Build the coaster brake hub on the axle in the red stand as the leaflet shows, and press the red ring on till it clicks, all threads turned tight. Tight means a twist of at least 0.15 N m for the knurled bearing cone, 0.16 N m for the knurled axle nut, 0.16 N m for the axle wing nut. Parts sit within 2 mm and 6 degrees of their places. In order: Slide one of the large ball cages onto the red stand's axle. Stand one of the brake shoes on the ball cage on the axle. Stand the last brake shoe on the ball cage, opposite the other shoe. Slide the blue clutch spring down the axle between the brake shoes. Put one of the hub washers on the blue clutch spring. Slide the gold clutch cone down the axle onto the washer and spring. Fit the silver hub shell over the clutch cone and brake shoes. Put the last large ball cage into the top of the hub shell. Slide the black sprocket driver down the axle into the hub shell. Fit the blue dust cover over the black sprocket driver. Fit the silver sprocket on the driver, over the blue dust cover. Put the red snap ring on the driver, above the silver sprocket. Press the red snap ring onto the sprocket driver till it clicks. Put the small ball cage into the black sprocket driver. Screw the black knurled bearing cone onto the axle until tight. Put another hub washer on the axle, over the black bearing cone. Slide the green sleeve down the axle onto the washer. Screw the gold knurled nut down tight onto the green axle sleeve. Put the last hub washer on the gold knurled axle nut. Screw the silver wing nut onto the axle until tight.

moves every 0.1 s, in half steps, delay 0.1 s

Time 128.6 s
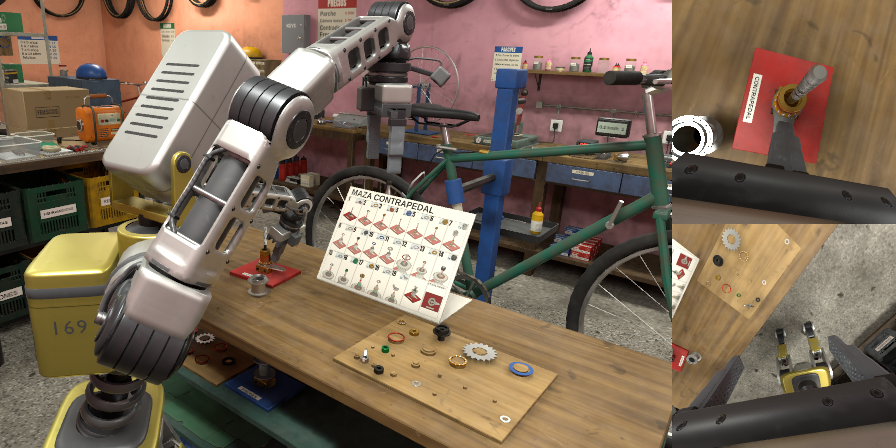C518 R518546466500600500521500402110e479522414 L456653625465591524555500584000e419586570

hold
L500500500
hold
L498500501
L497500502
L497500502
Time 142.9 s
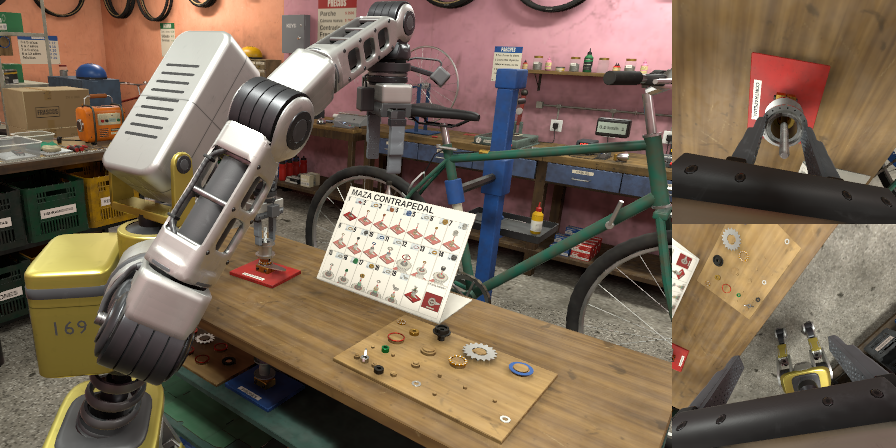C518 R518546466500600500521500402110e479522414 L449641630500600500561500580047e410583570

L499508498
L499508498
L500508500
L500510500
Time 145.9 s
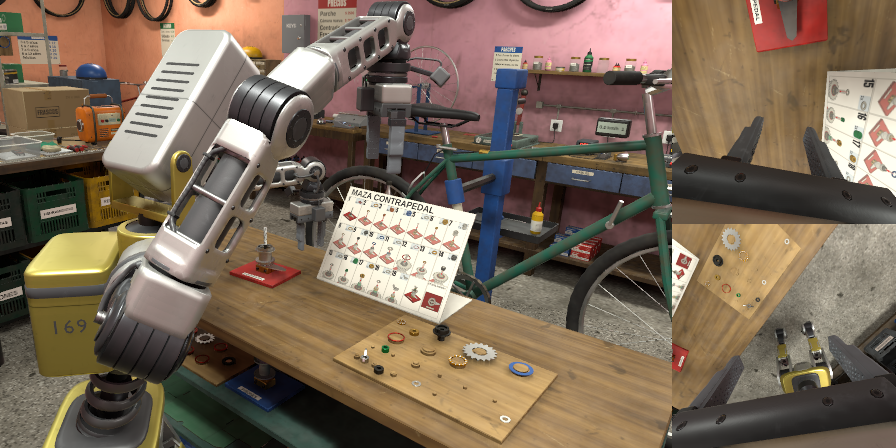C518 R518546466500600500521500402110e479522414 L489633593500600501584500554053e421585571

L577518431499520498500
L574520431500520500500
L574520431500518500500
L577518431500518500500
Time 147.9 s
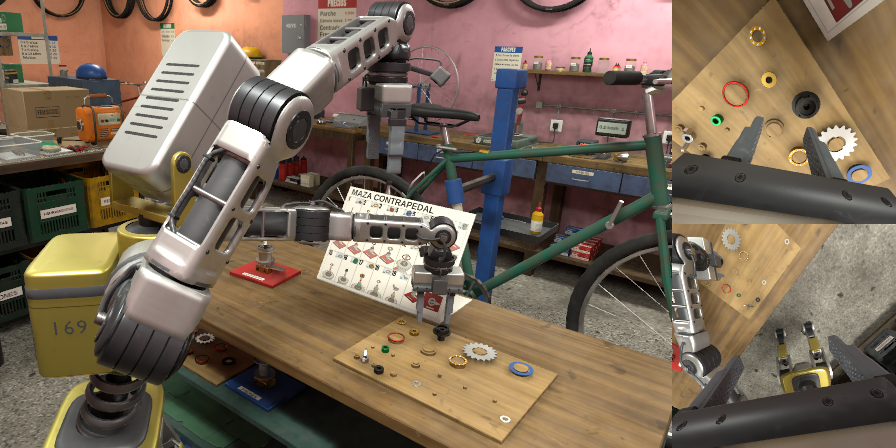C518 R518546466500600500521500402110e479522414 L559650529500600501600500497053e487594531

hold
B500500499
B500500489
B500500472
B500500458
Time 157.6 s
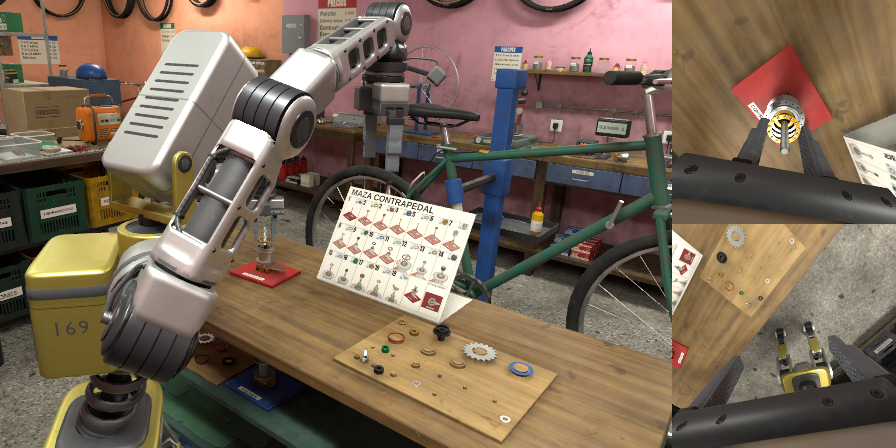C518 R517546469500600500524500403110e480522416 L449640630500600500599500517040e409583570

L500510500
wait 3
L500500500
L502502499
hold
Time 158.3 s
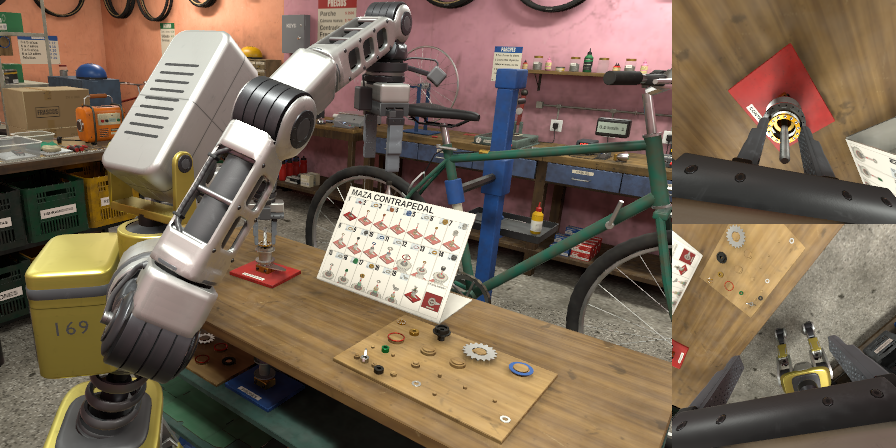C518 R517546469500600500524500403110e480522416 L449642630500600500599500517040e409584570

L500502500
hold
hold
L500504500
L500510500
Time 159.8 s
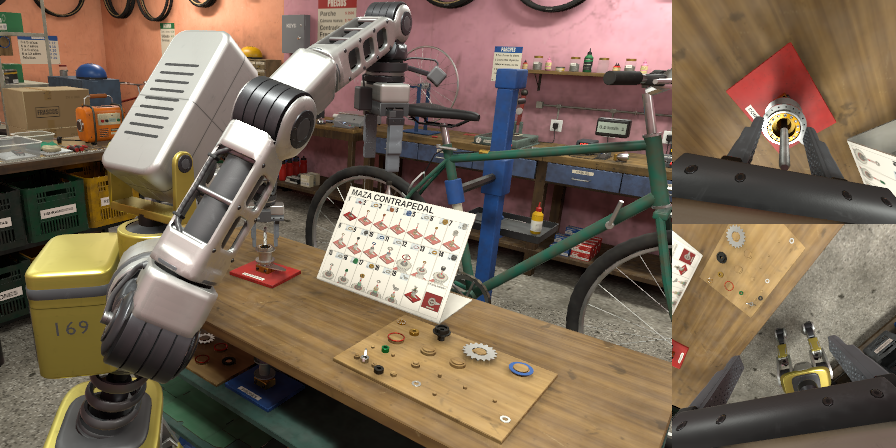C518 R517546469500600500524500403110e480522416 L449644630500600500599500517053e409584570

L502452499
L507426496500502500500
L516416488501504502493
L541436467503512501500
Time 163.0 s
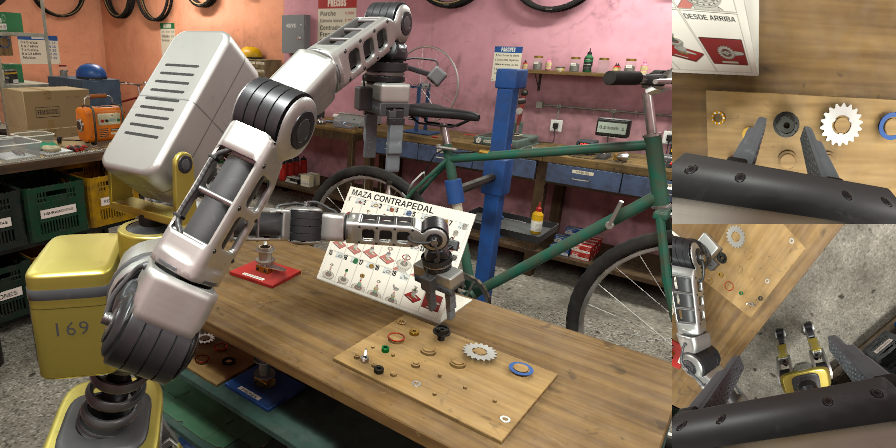C518 R517546469500600500524500403110e480523416 L567650536520597516563500423046e484596532

hold
hold
L500500500
hold
L500508500
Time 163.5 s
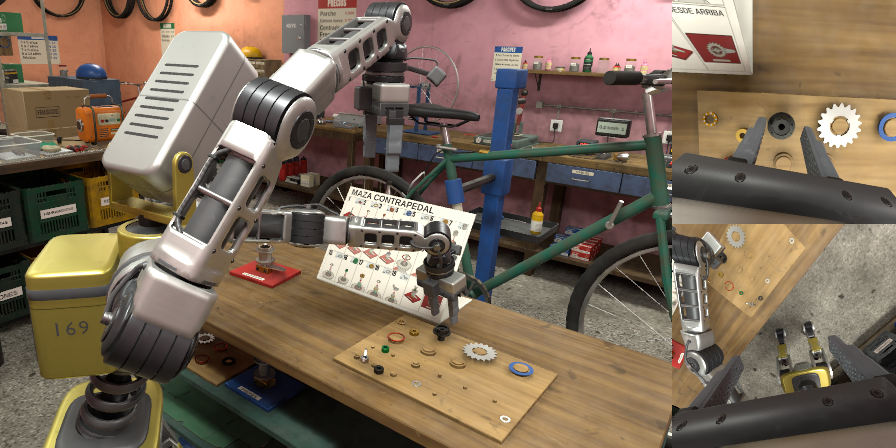C518 R517546469500600500524500403110e480523416 L568651536520597516563500423046e484596532

L498522501
L498530501501500502500
L498528501
L500522500
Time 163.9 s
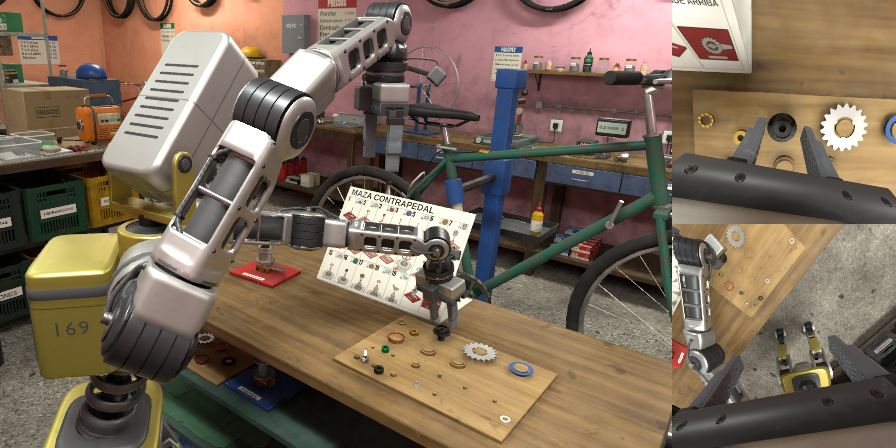C518 R517546469500600500524500403110e480523416 L567656536520597516564500423046e485598530

L500514500
L500508500
hold
hold
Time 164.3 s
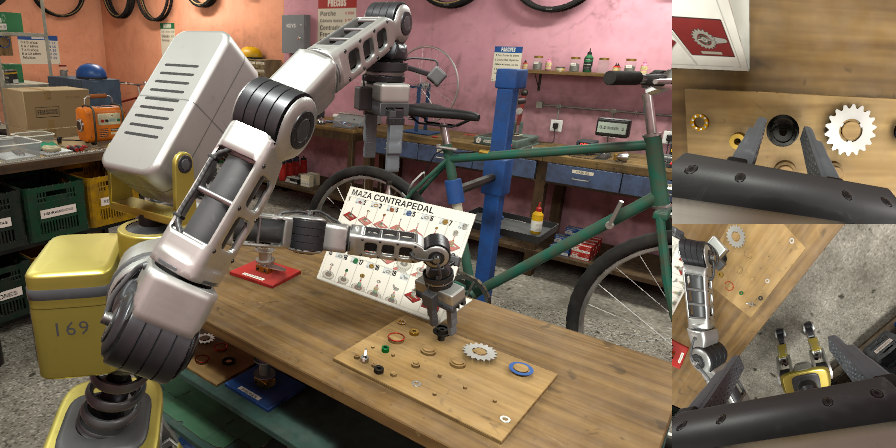C518 R517546469500600500524500403110e480523416 L567658536520597517563500423046e485599530

L500500500500500500460
L500500500500500500460
L500500500500500500460
L500500500500500500490
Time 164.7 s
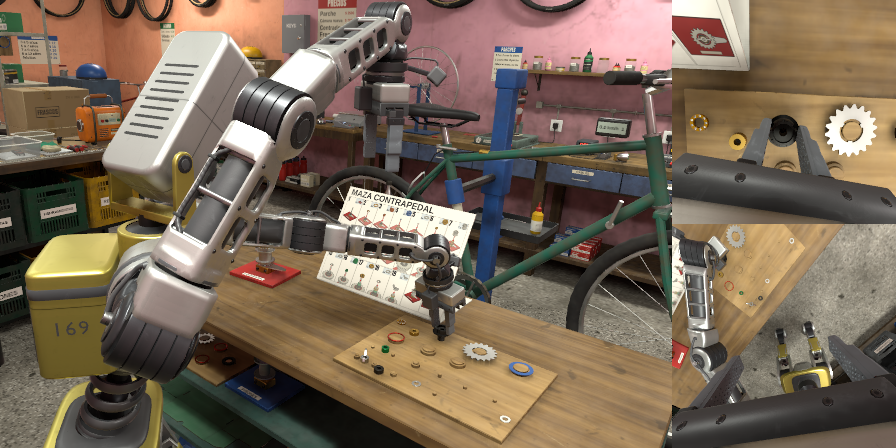C518 R517546469500600500524500403110e480523416 L567659536520597517563500423034e485599530

L500500500500500500490
L500500500500500500490
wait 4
L500478500
L500454500
L498426501
L497408502
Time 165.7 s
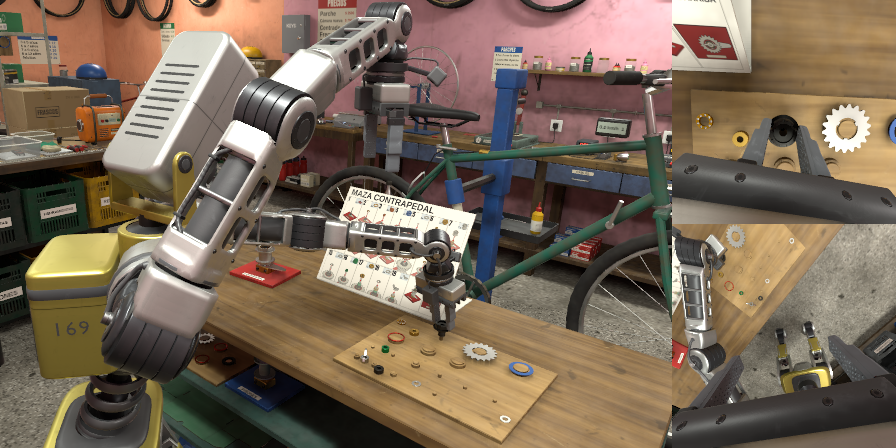C518 R517546469500600500524500403110e480523416 L567654536520597517563500423033e484597531

L489400509
L480402517500498500500
L463410531
L450422541
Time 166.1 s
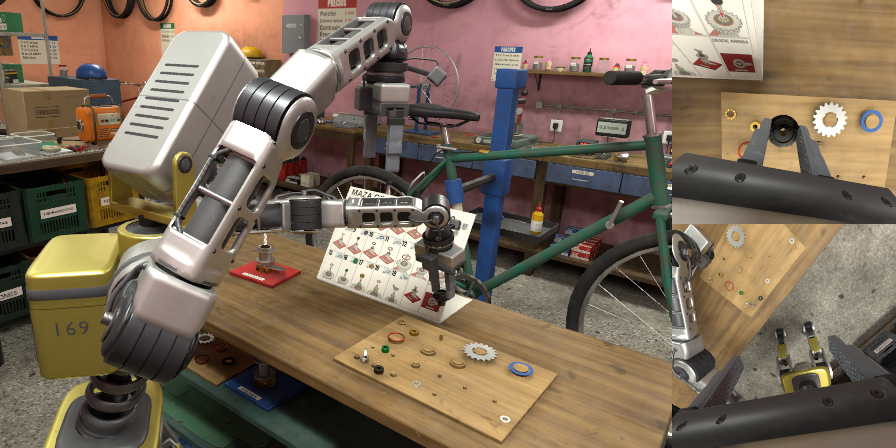C518 R517546469500600500524500403110e480523416 L565633538520597517564500423033e483588537

L436442552500498500500
L428460558498496501500
L422476564498496501500
L420490565
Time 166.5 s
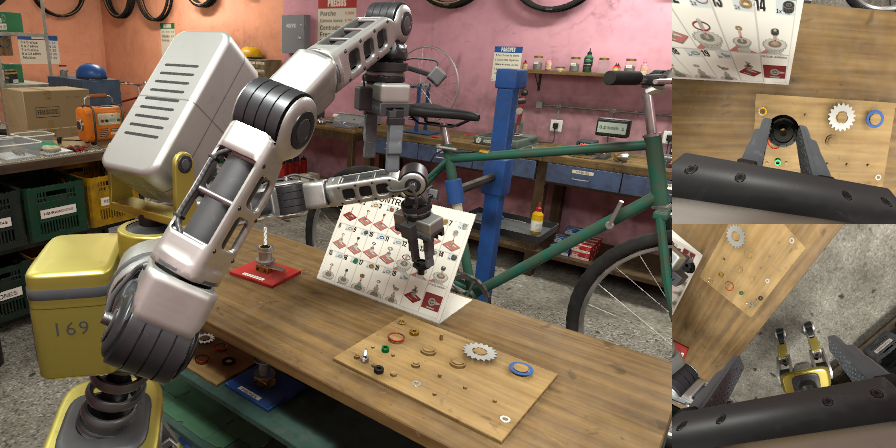C518 R517546469500600500524500403110e480523416 L552620548520597517565500424033e472584550

L420498567500496500500
L418500566
L418500566501496502500
L418500566
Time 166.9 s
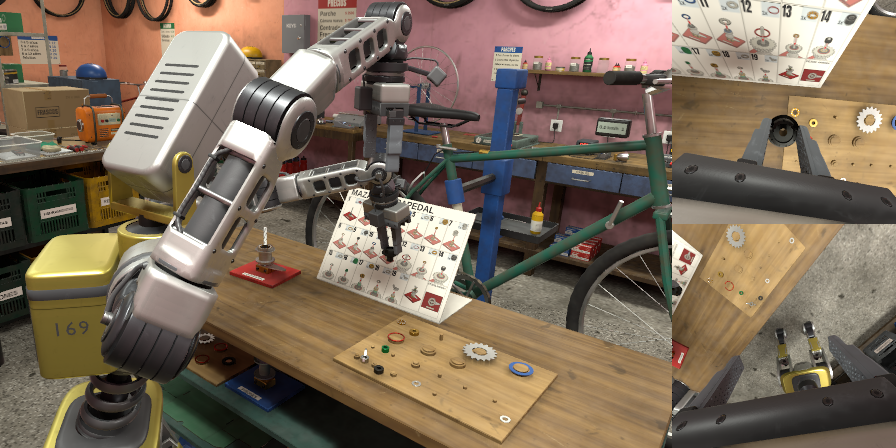C518 R517546469500600500524500403110e480523416 L534619563520597517567500426033e454585562

L418500566498498501500
L420500567498496501500
L420500565500496500500
L420500565
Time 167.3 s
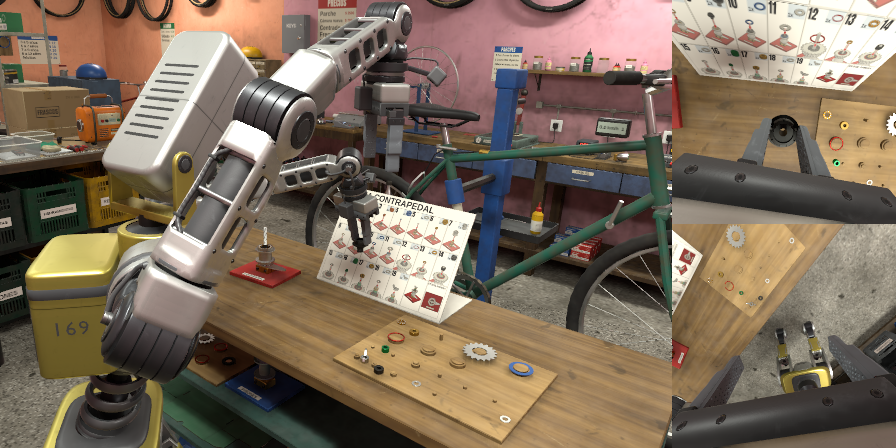C518 R517546469500600500524500403110e480523416 L516619577519597517569500427033e437585569

L418498566500496500500
L418498566
L420500565500496500500
L418500566501496502500
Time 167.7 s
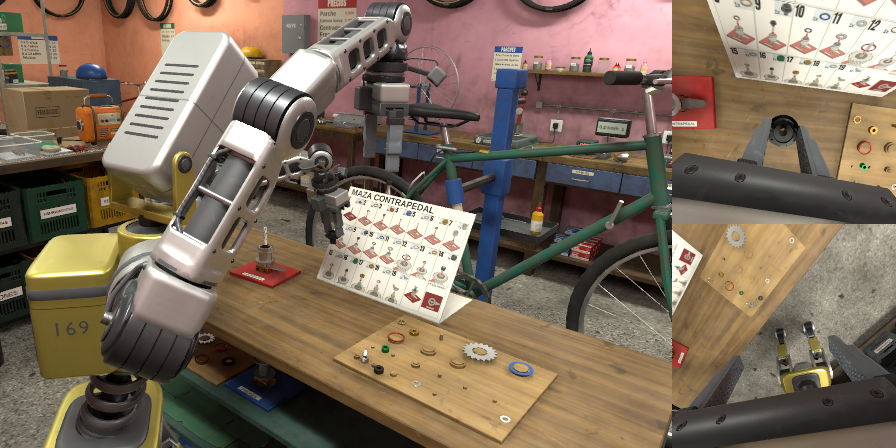C518 R517546469500600500524500403110e480523416 L499618591519597518570500429033e419584571

L418500566
L420498567500496500500
L420498565500496500500
L420500565
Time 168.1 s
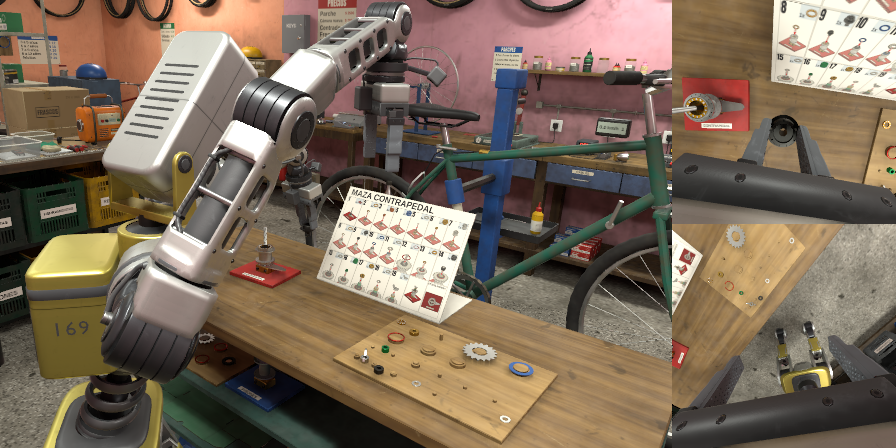C518 R517546469500600500524500403110e480523416 L481618606518597519572500431033e406582569

L418500566500496500500
L418500566
L422500564500496500500
L429500559
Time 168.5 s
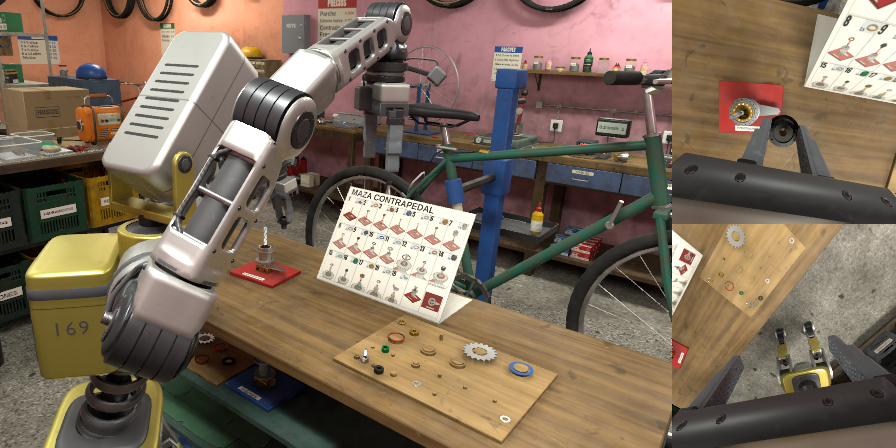C518 R517546469500600500524500403110e480523416 L463618620518597519574500433033e397579567

L445498544501498502500
L462498529
L481500515e497506499
L494500506
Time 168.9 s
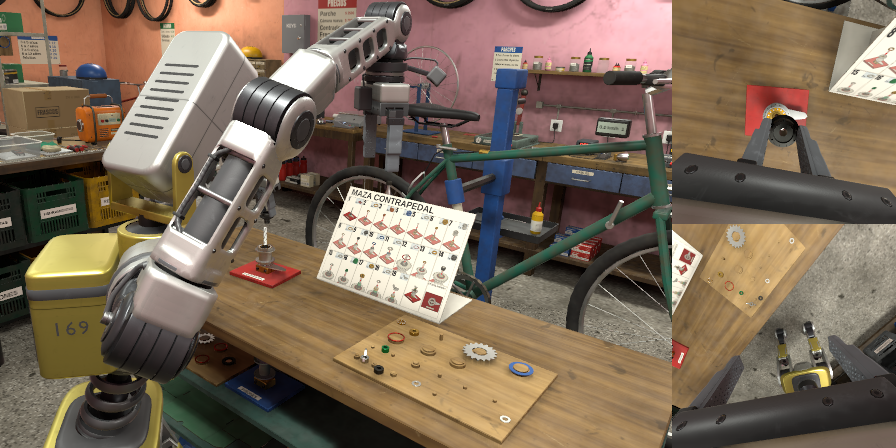C518 R517546469500600500524500403110e480523416 L451618630517597519575500434033e395579566

hold
hold
L501508497
L499518498
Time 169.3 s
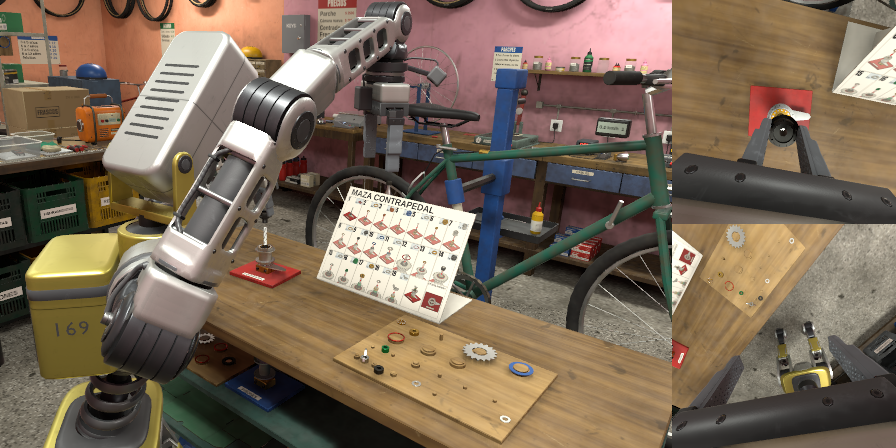C518 R517546469500600500524500403110e480523416 L450619631516597519575500434033e395579566

L498522501
L500522500
L502528499
L500538500
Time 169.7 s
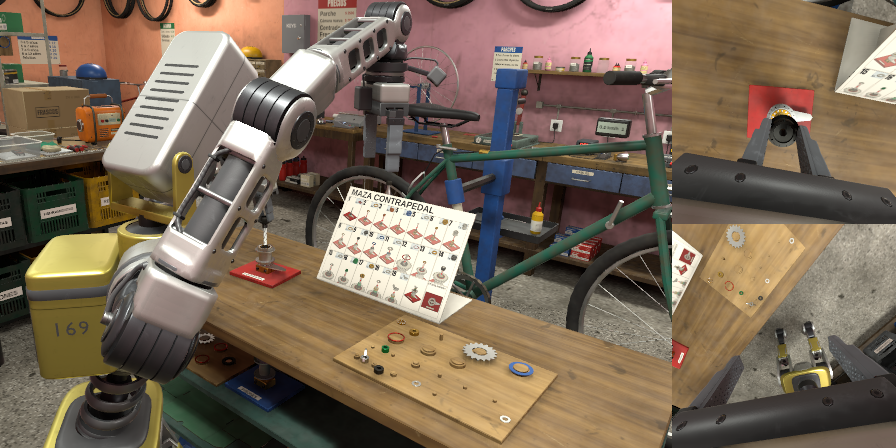C518 R517546469500600500524500403110e480523416 L450623631516597519575500434033e394579566

L500554500
L500564500
L500560500
L500548500
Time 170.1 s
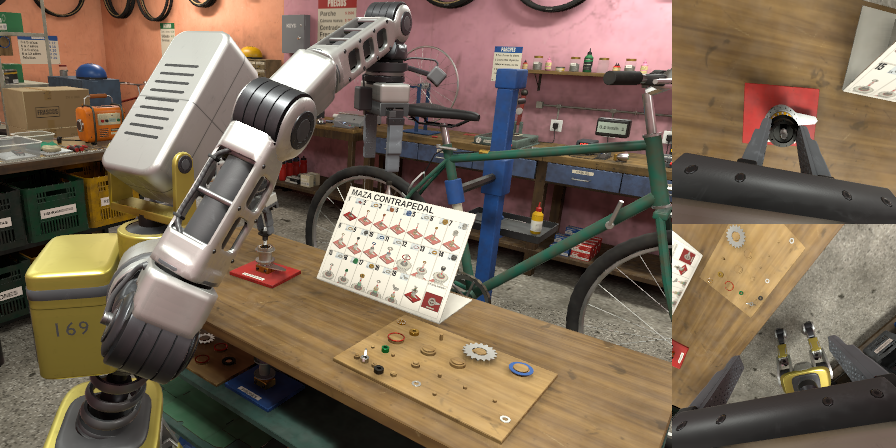C518 R517546469500600500524500403110e480523416 L450634631516597519575500434033e394579566

L499532498
L499520498502500499512
hold
L500502500
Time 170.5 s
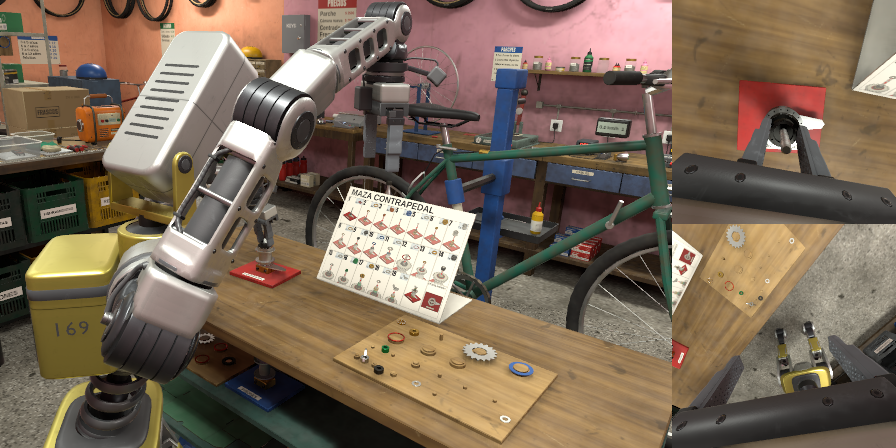C518 R517546469500600500524500403110e480523416 L450642631517597520575501434035e394579566

hold
hold
hold
L500476500
L500452500
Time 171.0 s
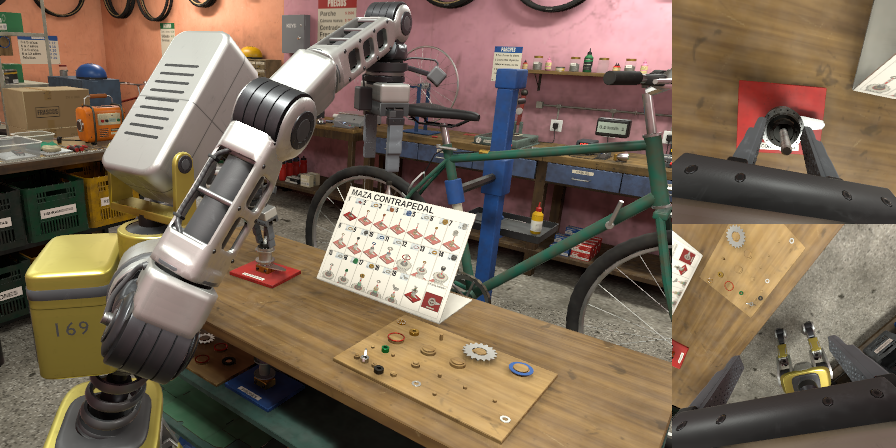C518 R517546469500600500524500403110e480523416 L450642631517597520575501434045e394579566

L500426500
L502410499498498501519e505506504
L506416494490496506500
L511438488484496512500
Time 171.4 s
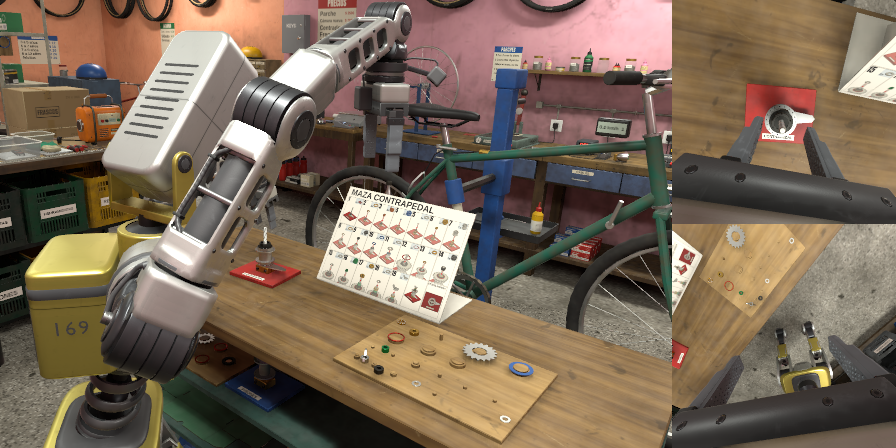C518 R517546469500600500524500403110e480522416 L450623630515597517576500435064e396580566

L519474478478494518500
L528506470475488520500
L545536462480482517500
L559556455488480510500
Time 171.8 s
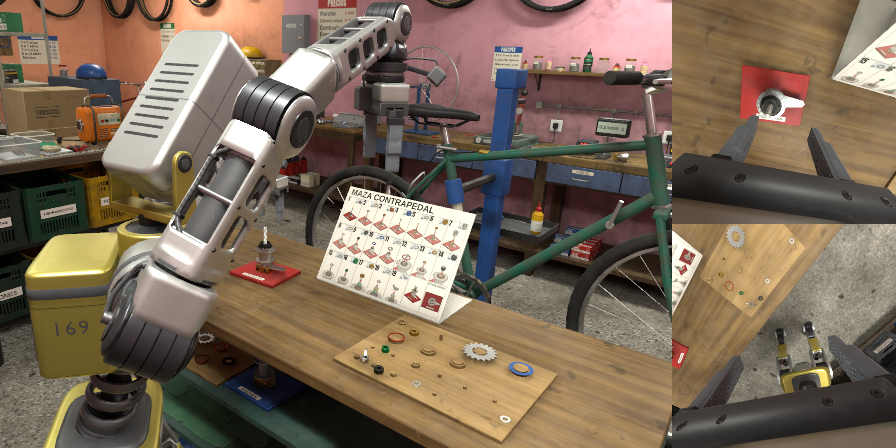C518 R517546469500600500524500403110e480522416 L455621625503600503580499440064e406581569

L562568456495480503500
L555568463500480500500
L540556473500484500500
L527540483499490498500
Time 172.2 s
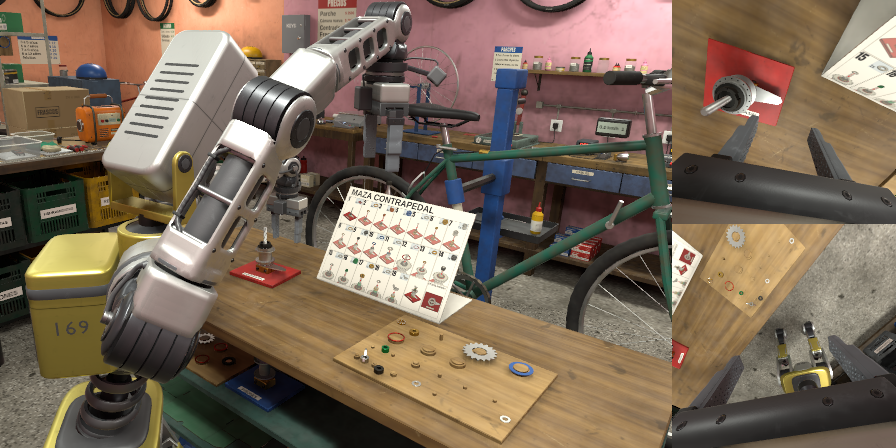C518 R517546469500600500524500403110e480522416 L467635617500600500588501453064e412584570

L514522491
hold
hold
hold
B500500498
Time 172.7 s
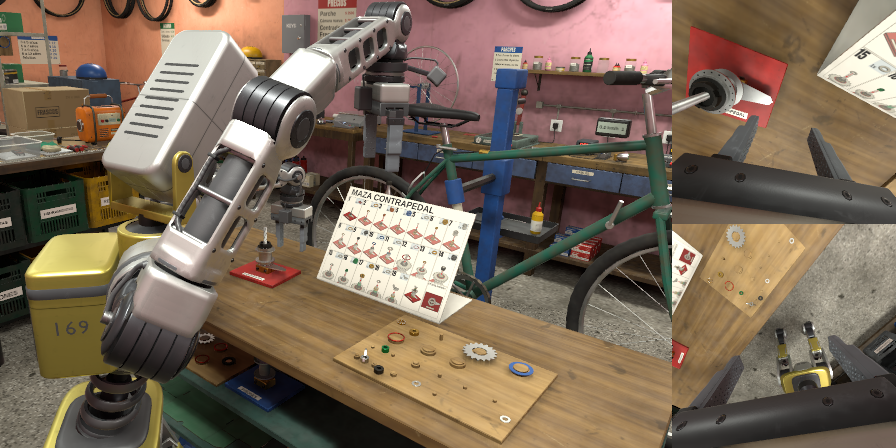C518 R517546469500600500524500403110e480522416 L470640615500600500590500456064e413585570

B500500491
B500500480
L503500498 B500500469
B500500460
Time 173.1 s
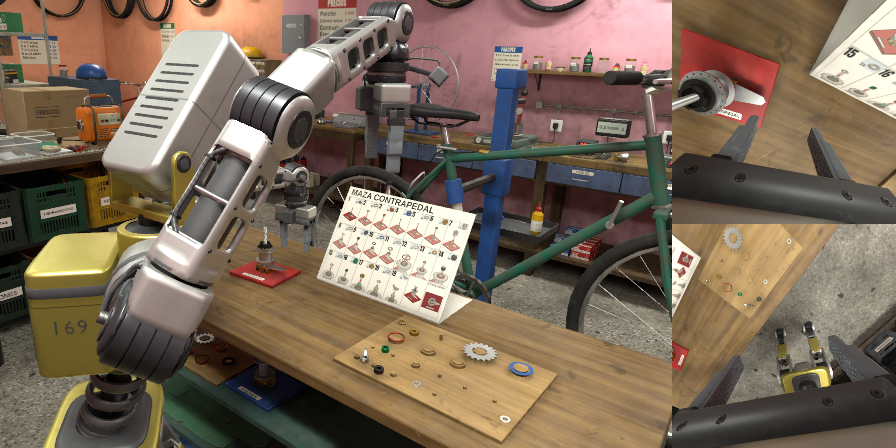C518 R518546467500600500521500402110e479522415 L475639614500600500588500453064e417585570

R500500497 B500500451
B500500443
L502498499 B500500436
B500500431
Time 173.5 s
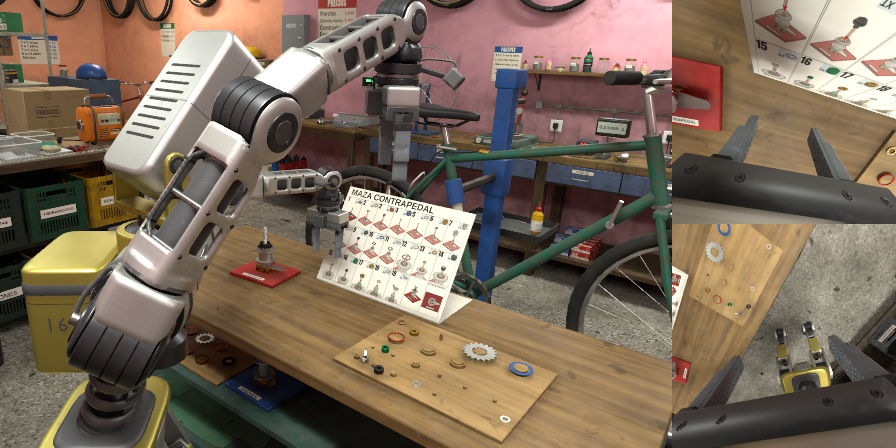C518 R521546452500600500507500400110e475522406 L500640604500600500581500441064e436585570

L503500500 B500500426
B500500422
L501500498 B500500421
B500500421
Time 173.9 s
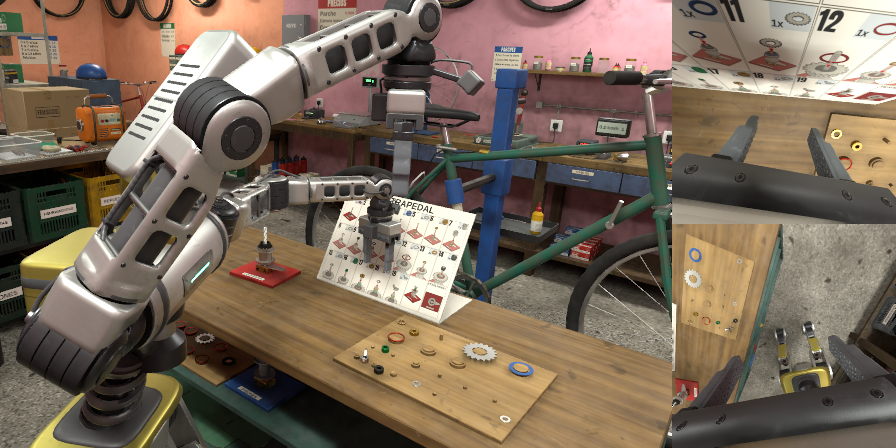C518 R522546430500600500484500401110e466522395 L535639582500600500565500424064e465585563

B500500421
B500500423
B500500428
B500500433
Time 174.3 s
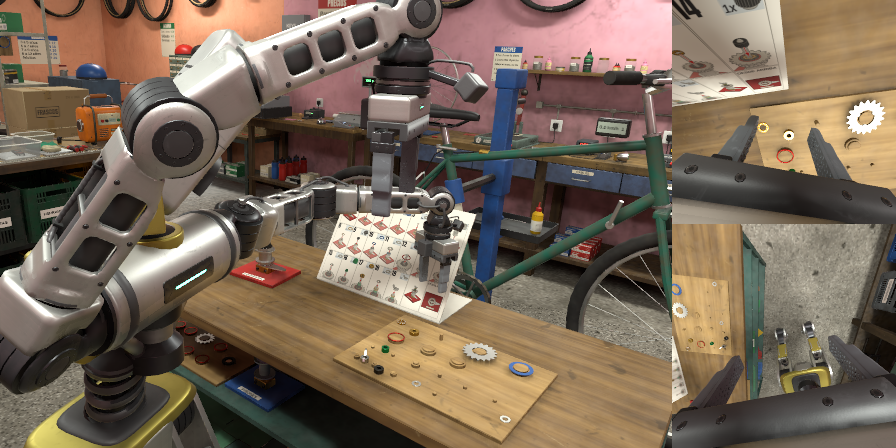C518 R516546403500600500459500409110e451522384 L569639547500600500543500410064e499585545

L499500502 B500500439
B500500446
L500500502 B500500455
B500500464
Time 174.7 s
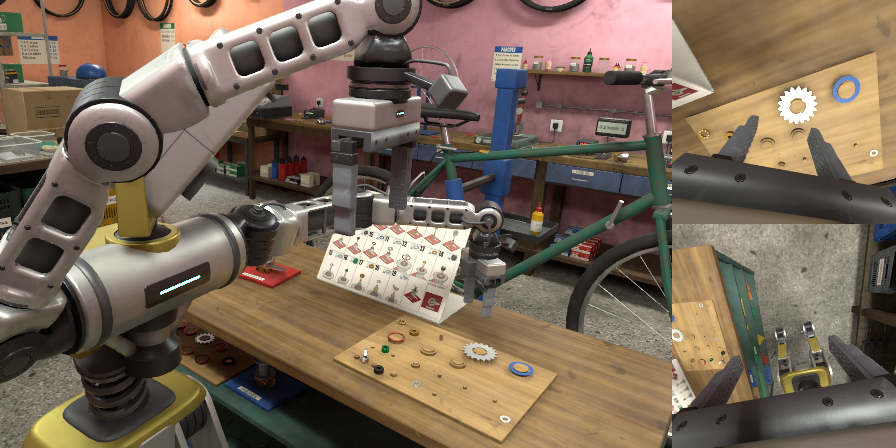C518 R508546389500600500445500417110e444522380 L584639522500600500528500404064e513585533

B500500474
L498500502 B500500484
R502500502 L498500504
hold
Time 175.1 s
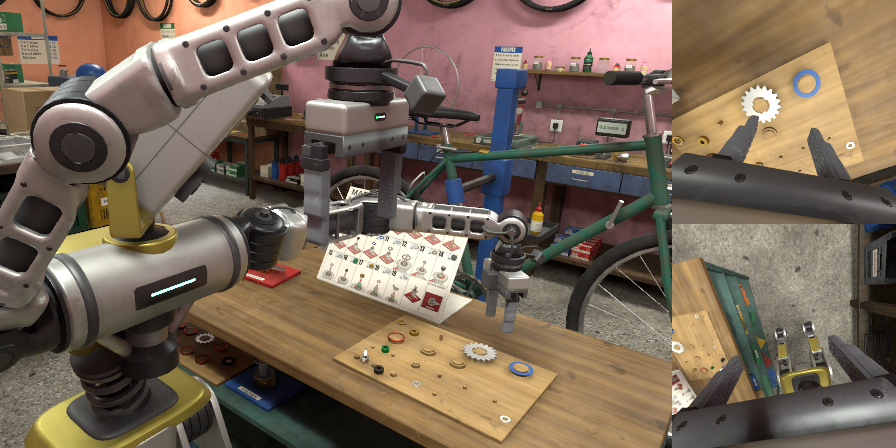C518 R504546381500600500438500422110e439522379 L590639508500600500520500402064e520585525

hold
hold
hold
L508514497
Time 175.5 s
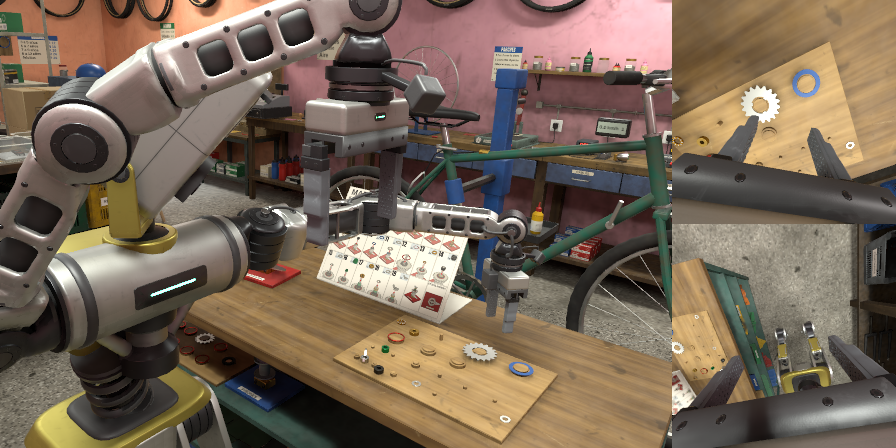C518 R504546382500600500438500422110e439522379 L590639508500600500520500402064e520585526

L521530492
L531546487
L540554484
L542556484
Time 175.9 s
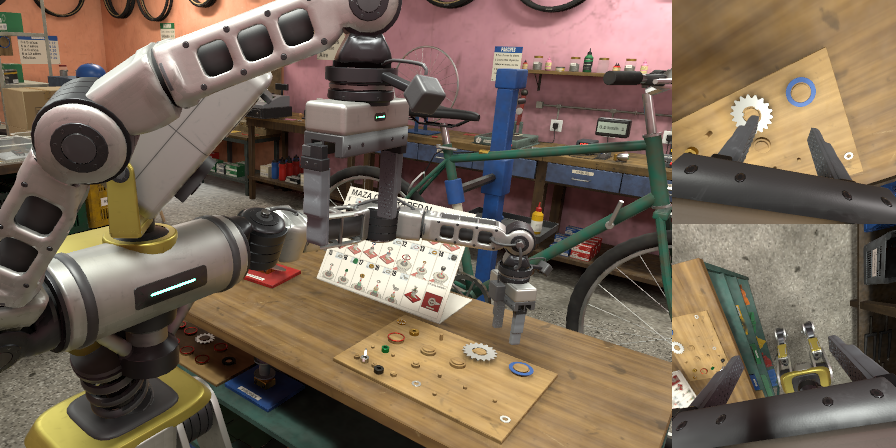C518 R504546382500600500438500422110e439522379 L595647506500600499520499402064e524587521

L540554486
L533542489
L523528490
L513514495
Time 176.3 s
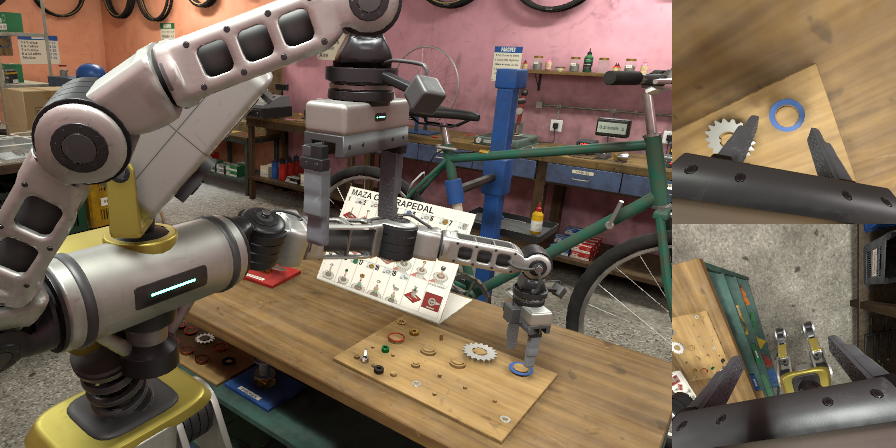C518 R504546382500600500438500422110e439522379 L603658503500600499520499402064e532594507

hold
hold
hold
L500516502502500500500
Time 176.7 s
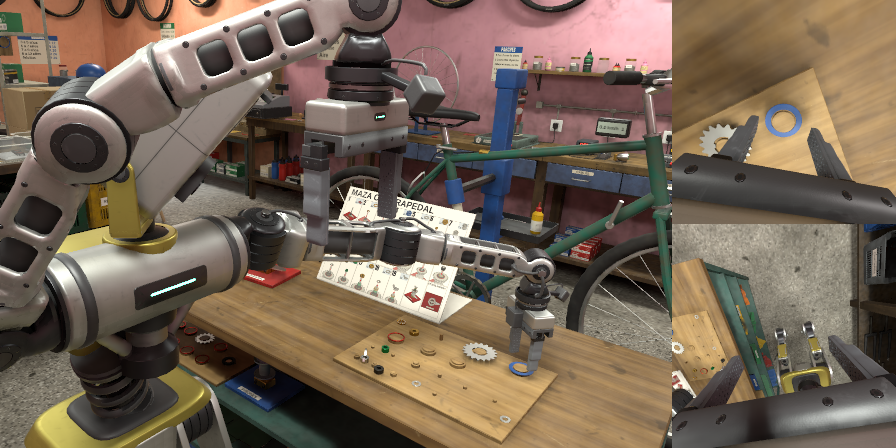C518 R504546382500600500438500422110e439522379 L604658503500600500520500402064e532594506

L502530502
L502528500
L500516500
L500506500
